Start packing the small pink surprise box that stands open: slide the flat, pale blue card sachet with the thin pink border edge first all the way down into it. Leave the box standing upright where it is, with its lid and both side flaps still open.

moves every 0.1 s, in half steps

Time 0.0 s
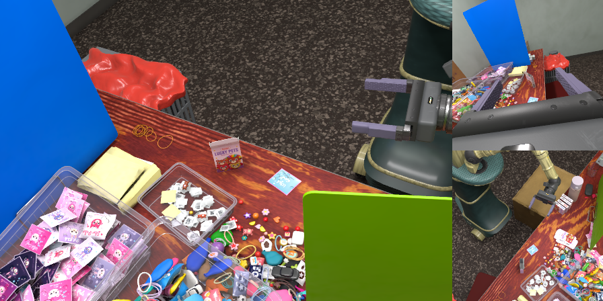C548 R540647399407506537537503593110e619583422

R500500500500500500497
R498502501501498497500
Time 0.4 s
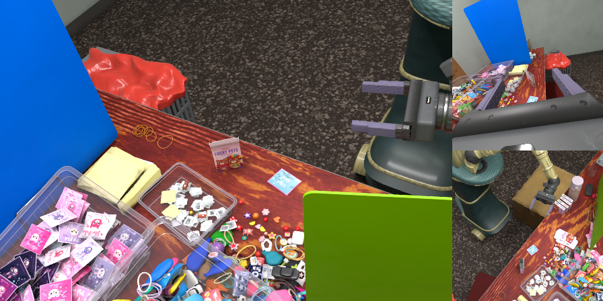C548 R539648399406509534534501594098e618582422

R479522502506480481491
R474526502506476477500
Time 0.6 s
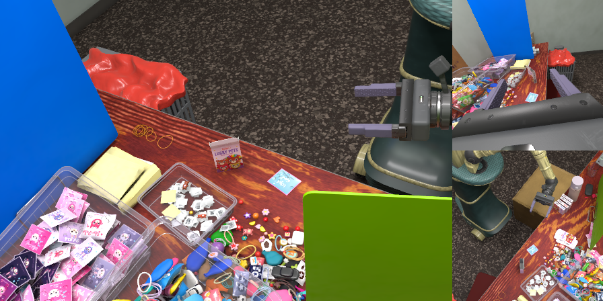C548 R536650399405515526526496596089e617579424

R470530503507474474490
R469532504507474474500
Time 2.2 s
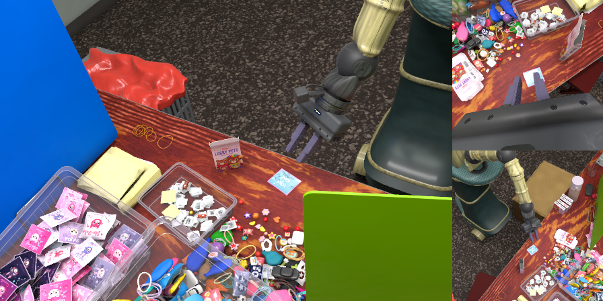C548 R508684402448581474440487579025e578572444

R478536500507474474500
R479538499507474474500
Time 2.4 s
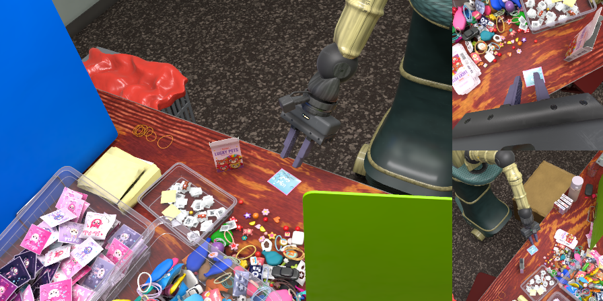C548 R506688402458586472432491573025e572575446

R483538497507474474500
R485538496505476478500
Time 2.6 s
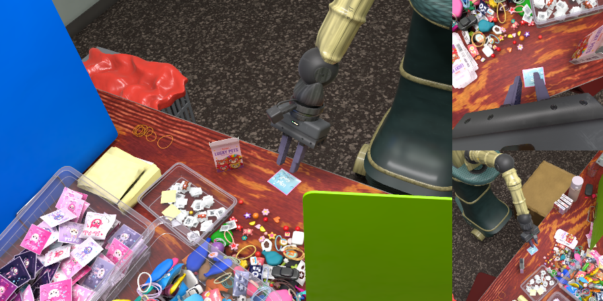C548 R504692402470591471425496566025e568580446

R487536497503482483500
R492530497504490489500
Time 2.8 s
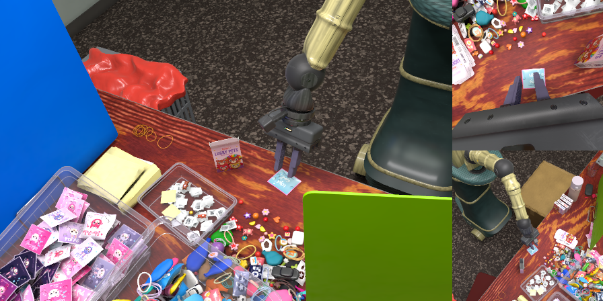C548 R503696401477593471421500561025e564584447

R495520498
R498512496
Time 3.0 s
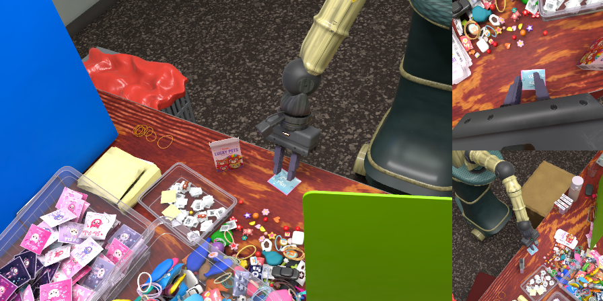C548 R503698401478593471420500560025e563587446

hold
hold
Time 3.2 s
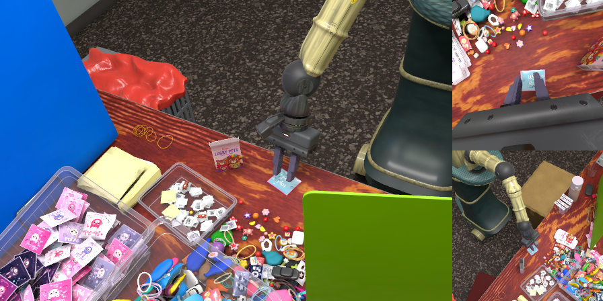C548 R502699401478593471420500561025e563588445

R502500499
hold
hold
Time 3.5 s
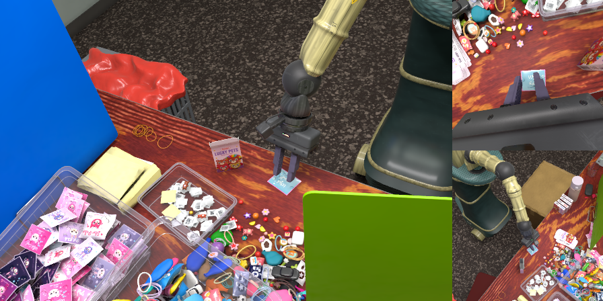C548 R502699401477593471420500561025e563588445

R500500500499498498500
R498506501
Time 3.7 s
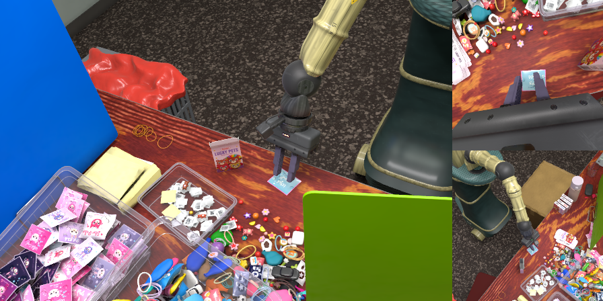C548 R503699401478593471420500560025e562588446

R495514503500500500500
R493524504
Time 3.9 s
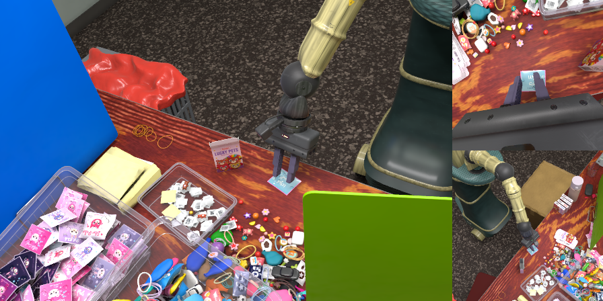C548 R502700401478593471420500560025e561589446

R494532505
R494528505
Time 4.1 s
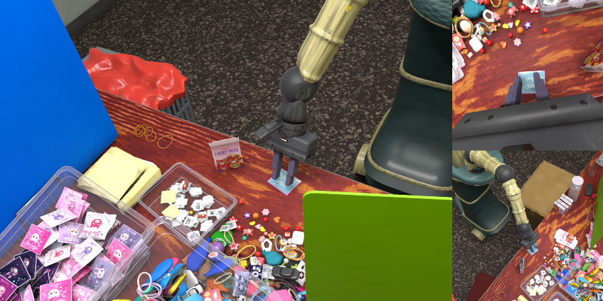C548 R501704401478593471420500560025e560591446

R497522504
R504512507498506501500
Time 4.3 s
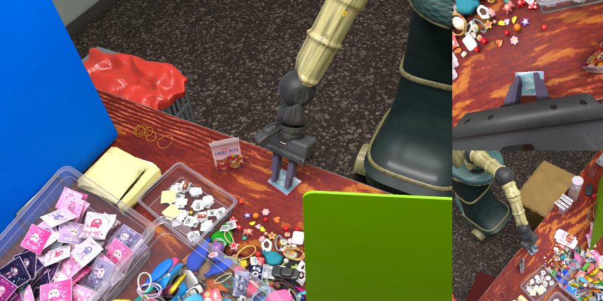C548 R501706402478593471420500560025e559593446

R508506516498514501500
R512504528500522500500
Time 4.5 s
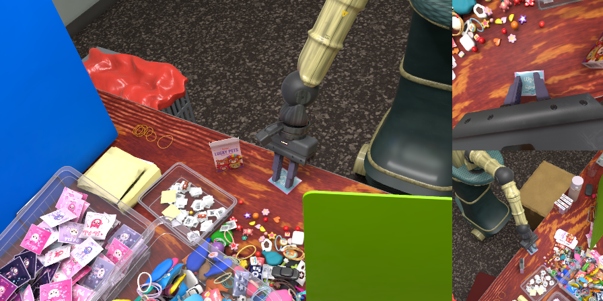C548 R502707403476593471423500564025e559592447

R515504530502528499500
R516504532501530497500
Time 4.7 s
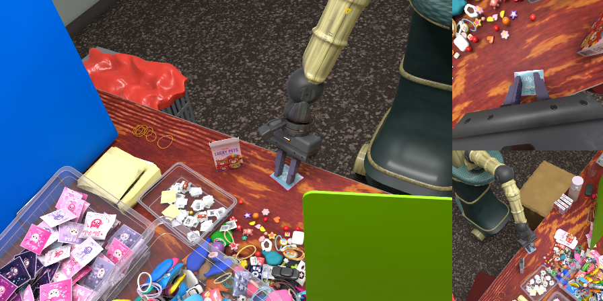C548 R503707407473593474430500571025e560590446

R519504533501528497500
R517504534500528500500
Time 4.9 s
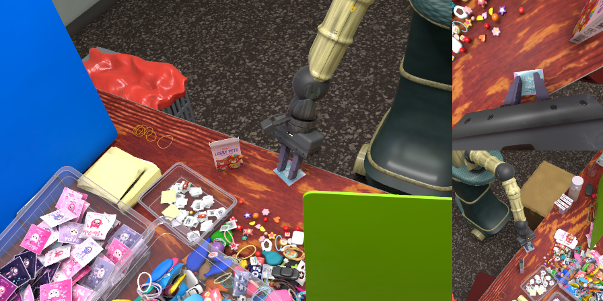C548 R505707410471593477438501579025e562589445

R516504532500526500500
R513504527502522499500
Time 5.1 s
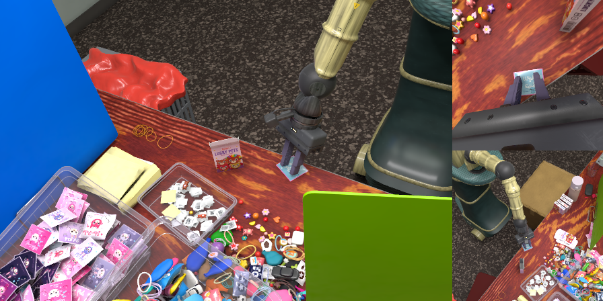C548 R507707413469593479446501584025e563587445

R508504516502514499500
R504504509500508500500
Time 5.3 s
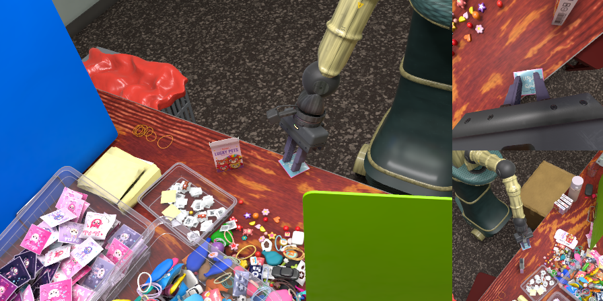C548 R508707415468593482451500587025e565586444

R503504505499504498500
hold
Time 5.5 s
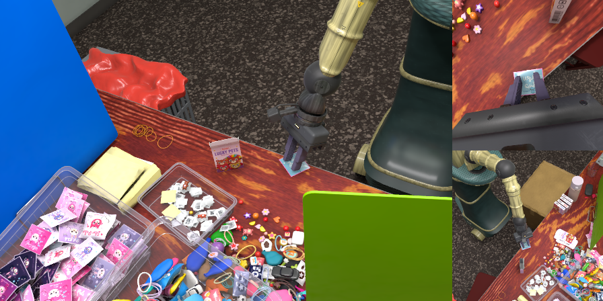C548 R508707416468593482453501588025e564586445

hold
R501500497
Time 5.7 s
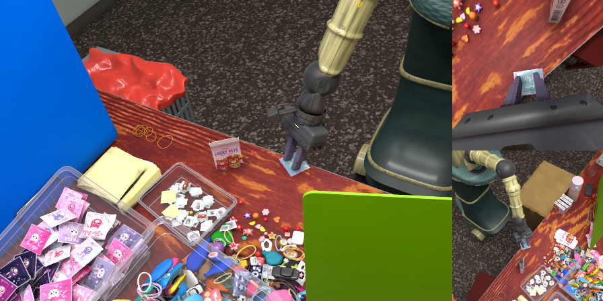C548 R508707416468593482453501588025e564586445

R499496498499500498500
R499490498495500494500
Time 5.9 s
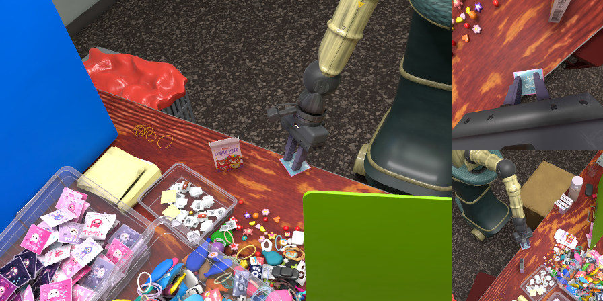C548 R508707416468593482453501588025e565586444

R498482501489500487500
R499480507483500479500
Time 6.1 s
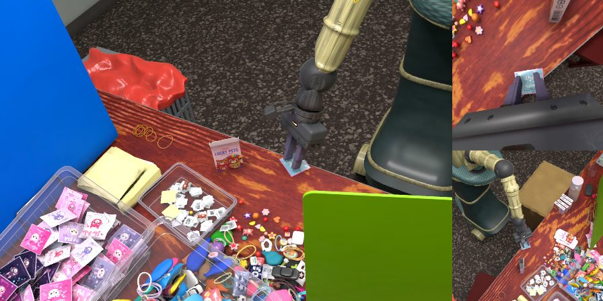C548 R508705416472594479453506588025e563584448

R500482509478502473500
R499484512475502472500e445494578
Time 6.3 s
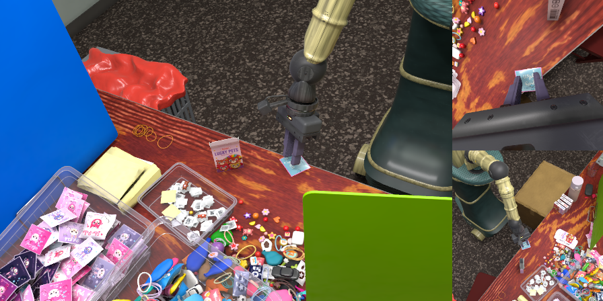C548 R508703417481594472455517588025e558583454

R501486515473502473500e443500584
R503490519474500475500e445508583
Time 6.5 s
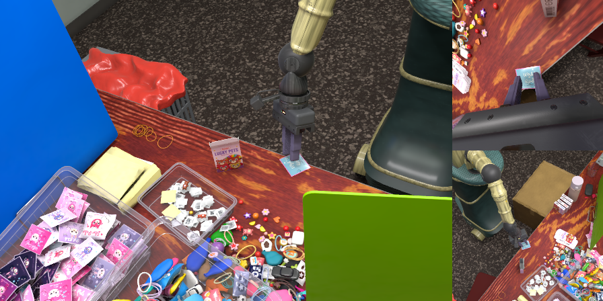C548 R508702419490592463458530586025e552583463

R503494519472500476500
R502498521471502477500
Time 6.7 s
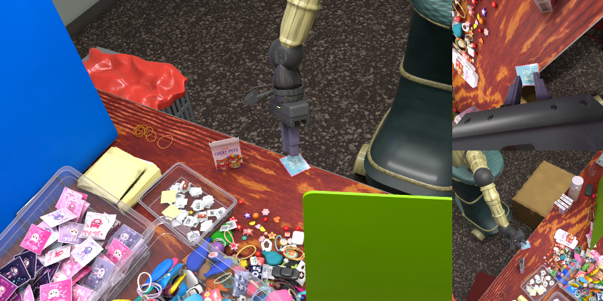C548 R509701421498589454461542582025e546584472

R502498521469502478500
R502498521469502478500
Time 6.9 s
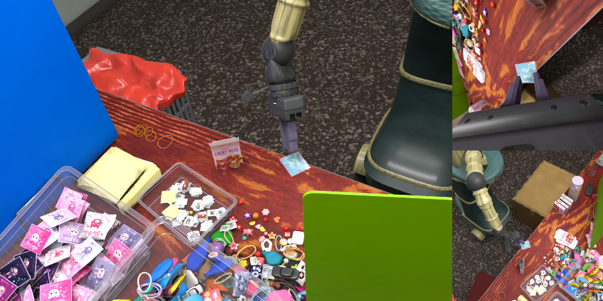C548 R509701423505583444466554577025e541587481

R502500521468504480500
R503504523467504483500
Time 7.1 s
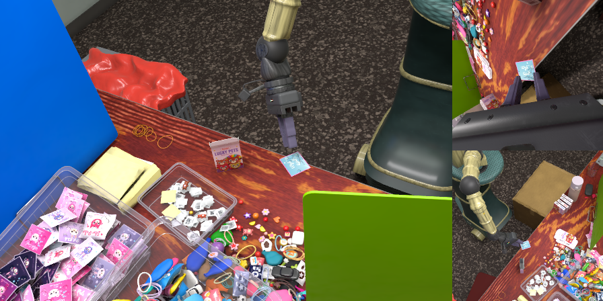C548 R509701425510575435472565571025e537592489

R503506523467504483500
R503506519467504483500
